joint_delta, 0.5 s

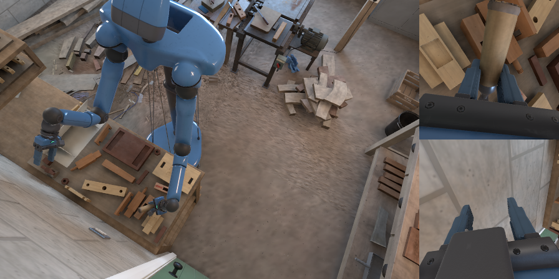R joints -4 46 109 1 -103 94, 708 -166 1343, 78 6 -62, -63 3 -78, 58. L joints 22 29 62 38 -91 119, 619 284 927, 23 -58 -78, -67 -68 30, 29. Torso joints 771. Base. Camera 664 620 2443, -37 -15 -92, -49 87 5

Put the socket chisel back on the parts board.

R500500501499499500500 L491506505340532646471 B500500500
